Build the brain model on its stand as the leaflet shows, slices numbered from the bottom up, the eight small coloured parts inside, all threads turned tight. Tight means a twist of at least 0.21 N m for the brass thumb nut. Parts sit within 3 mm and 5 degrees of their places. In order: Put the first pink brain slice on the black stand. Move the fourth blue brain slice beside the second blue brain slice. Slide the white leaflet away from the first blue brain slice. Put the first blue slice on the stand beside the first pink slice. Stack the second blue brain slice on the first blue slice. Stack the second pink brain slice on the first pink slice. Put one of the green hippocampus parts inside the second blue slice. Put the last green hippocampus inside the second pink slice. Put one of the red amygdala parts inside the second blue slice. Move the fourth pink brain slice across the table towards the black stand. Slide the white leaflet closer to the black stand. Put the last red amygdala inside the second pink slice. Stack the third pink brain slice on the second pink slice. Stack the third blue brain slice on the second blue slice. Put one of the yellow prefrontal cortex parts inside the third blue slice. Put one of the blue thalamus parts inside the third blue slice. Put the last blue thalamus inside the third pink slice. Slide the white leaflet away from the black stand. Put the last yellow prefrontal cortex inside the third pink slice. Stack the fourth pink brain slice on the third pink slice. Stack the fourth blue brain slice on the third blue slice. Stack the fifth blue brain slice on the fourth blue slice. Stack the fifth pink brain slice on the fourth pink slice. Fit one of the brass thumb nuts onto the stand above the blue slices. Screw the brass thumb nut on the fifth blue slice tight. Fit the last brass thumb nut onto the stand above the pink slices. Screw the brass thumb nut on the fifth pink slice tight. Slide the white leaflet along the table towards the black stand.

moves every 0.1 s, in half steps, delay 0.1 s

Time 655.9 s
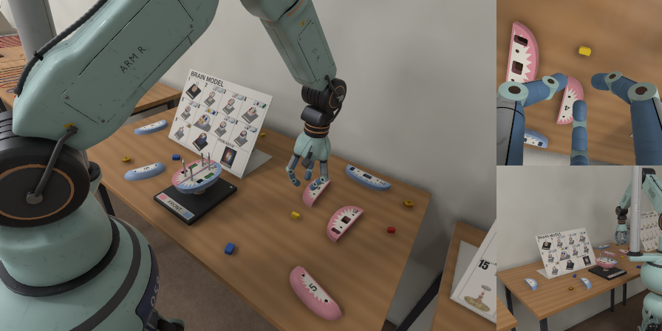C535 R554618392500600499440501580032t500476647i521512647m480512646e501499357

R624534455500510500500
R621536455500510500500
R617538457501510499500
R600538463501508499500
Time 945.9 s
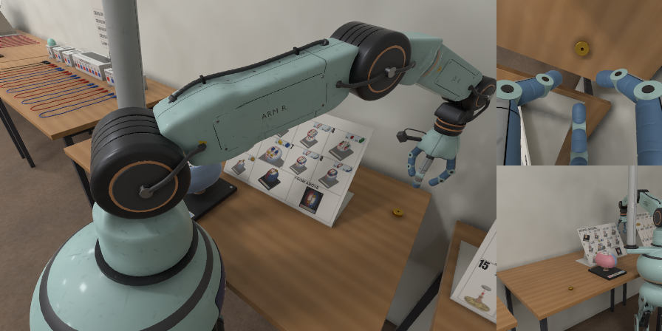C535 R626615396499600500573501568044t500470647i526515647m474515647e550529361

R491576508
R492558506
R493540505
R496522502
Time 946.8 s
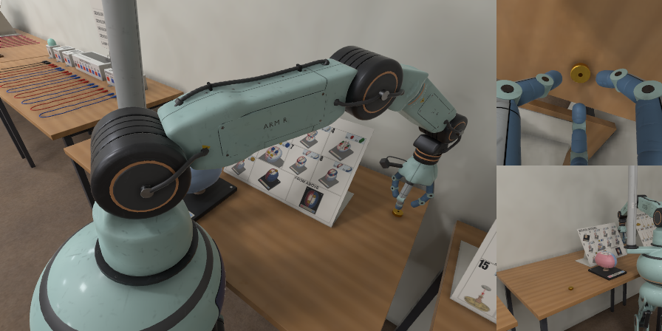C535 R623635397499600500573501568044t500470647i526515647m474515647e552537363

R504550504
R503556503
R501542501
R500524500
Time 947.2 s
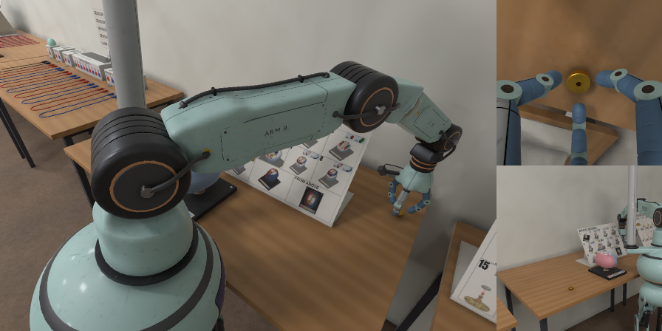C535 R624643398499600500573501568044t500470647i526515647m474515647e553545364

hold
hold
Rt500506500i496497500m505497500
hold
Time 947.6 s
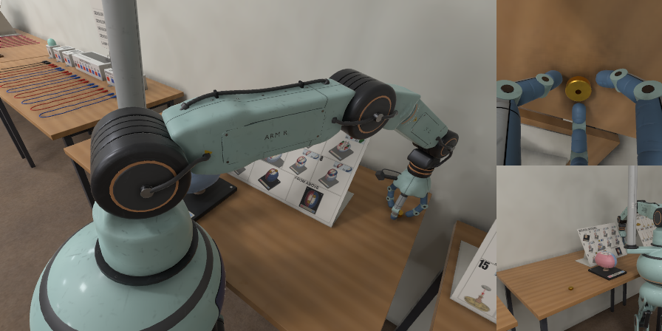C535 R624646398499600500573501568042t500471647i526515647m475514647e553547364

Rt500506500i495498500m505497500
Rt500506500i495498500m505497500
Rt500506500i495498500m505497500
Rt500506500i496497500m505497500
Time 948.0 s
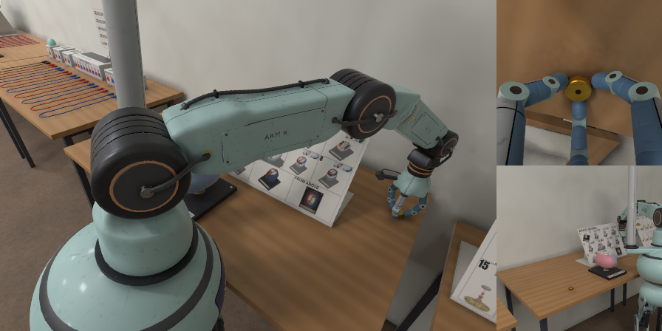C535 R624646398499600500573501568029t500478647i520512647m480511647e553547364

Rt500501499i495497500m501499499
Rt500504498i498498499m504497498
Rt500508496i493496496m510494495
Rt500511496i490494495m513493494
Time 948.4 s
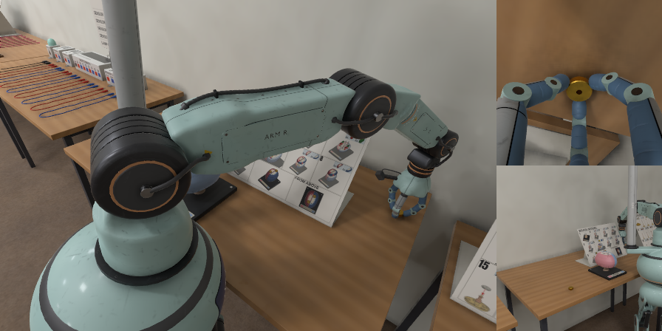C535 R624646398499600500573501568026t500479647i518511647m482511647e553547364

R500496500t500510496
R500478500m511493495
R499456501500498500500m511492495
R488436505500486500500
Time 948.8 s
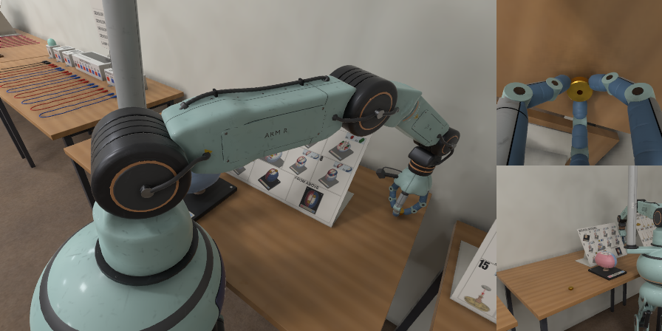C535 R624643398499600500573501569025t500480647i518510647m483511647e553545364

R471428509500472500500
R456432501500452500500i489494494m512491493
R449442492499436501500t500511496i487493494m513490493
R448452480499428501500t500512495i486492493m515489492
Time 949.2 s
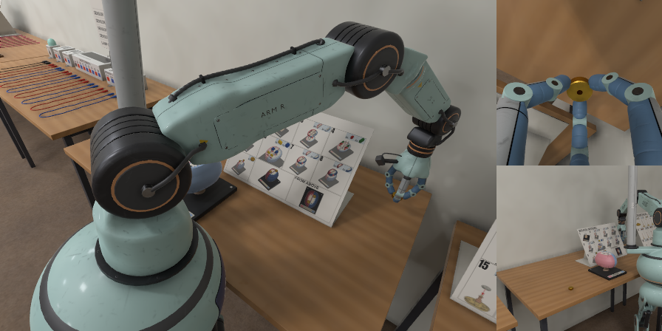C535 R617629398500600500552500586024t500480647i518510646m482511647e549528364

R449456473499426501500
R450458469499424501500i487493493m515490492
R450462466499426501500
R450464466499426501500
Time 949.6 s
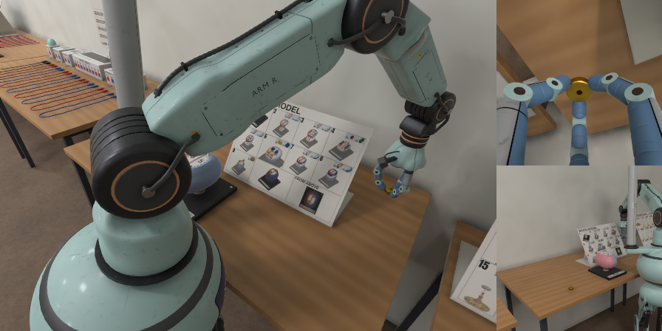C535 R605618392500600500491500600024t500480647i517510646m482510647e541506359

R451464467499424501500
R451466467499424501500
R450466469500424503500
R449466476500424503500
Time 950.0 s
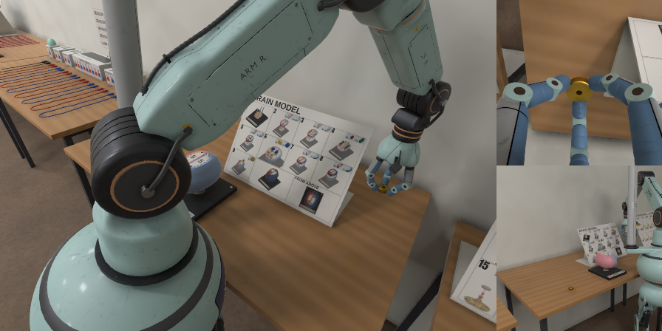C535 R594611384499600500439499579024t500480647i517510646m482510647e533494354

R448468483500422500500
R447470493500422500500
R446470500499424501500
R444472514499426501500
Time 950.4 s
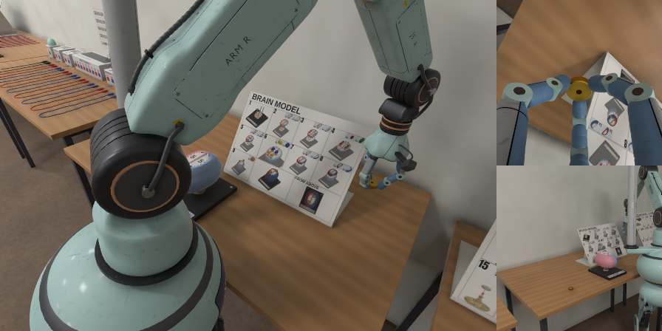C535 R584605382500600500408499539024t500480647i517510646m482510647e526487352

R446476527499430501500
R453484538499440501500
R461492543500454500500
R471504538500472500500
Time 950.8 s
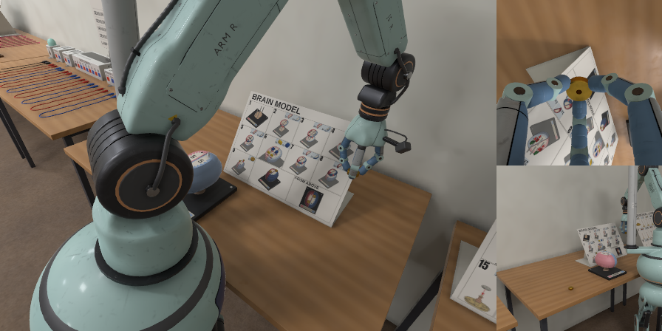C535 R573600388499600499400499492024t500480647i517510646m482510647e518481353

R480512531501486501500
R491510516501494501500
R497504506i488493494m514489492
hold
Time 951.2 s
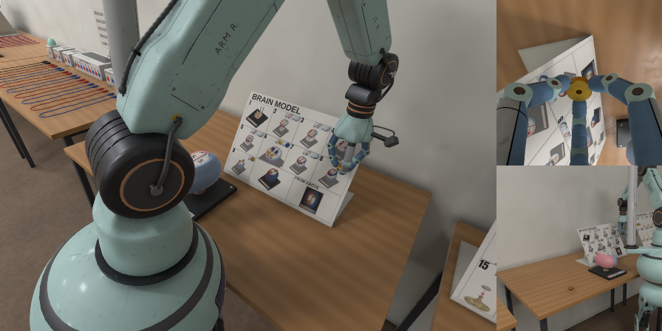C535 R569602394499600500402499481024t500480647i517510646m482510647e517481356

hold
B499500500
B495502500
B487506500
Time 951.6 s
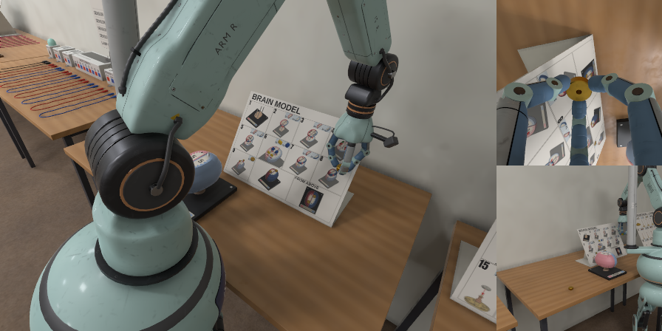C535 R569602394499600500402499481024t500480647i517510646m482510647e516481356

B478511500
B469515500
B461518500
B453521500
